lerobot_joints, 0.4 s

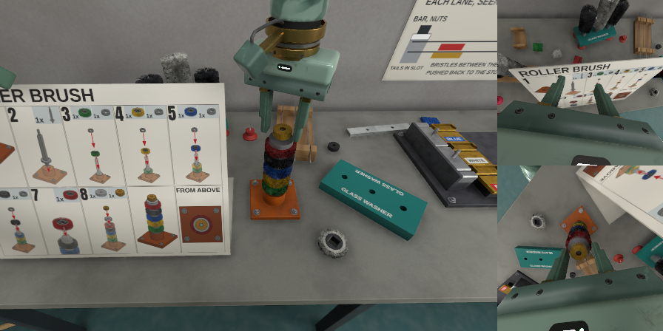R joints 141 17 -110 91 -87 98 -119, 518 -53 196, 0 1 -100, 42 91 1, 43. L joints 150 74 -94 120 -111 108 -3, 481 317 303, 51 -16 -84, -29 -96 0, 55. Torso joints 184. Base. Head 0 46. Camera 220 0 417, 70 0 -72, 0 -100 0
{"right_j1.pos": 140.9, "right_j2.pos": 16.8, "right_j3.pos": -110.2, "right_j4.pos": 90.7, "right_j5.pos": -86.7, "right_j6.pos": 98.3, "right_j7.pos": -119.4, "right_grip.pos": 39, "left_j1.pos": 150.3, "left_j2.pos": 74.2, "left_j3.pos": -94.1, "left_j4.pos": 119.5, "left_j5.pos": -111.1, "left_j6.pos": 108.2, "left_j7.pos": -2.9, "left_grip.pos": 50, "t1.pos": 184.2, "forward.pos": 0.0, "left.pos": 0.0, "turn_left.pos": 0.0, "pan.pos": 0.1, "tilt.pos": 45.8}

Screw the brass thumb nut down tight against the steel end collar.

{"right_j1.pos": 141.1, "right_j2.pos": 16.7, "right_j3.pos": -110.5, "right_j4.pos": 90.6, "right_j5.pos": -86.2, "right_j6.pos": 98.4, "right_j7.pos": -152.9, "right_grip.pos": 22, "left_j1.pos": 150.3, "left_j2.pos": 74.1, "left_j3.pos": -94.1, "left_j4.pos": 119.5, "left_j5.pos": -111.1, "left_j6.pos": 108.2, "left_j7.pos": -2.9, "left_grip.pos": 50, "t1.pos": 183.9, "forward.pos": 0.0, "left.pos": -0.1, "turn_left.pos": 0.0, "pan.pos": 0.0, "tilt.pos": 45.8}
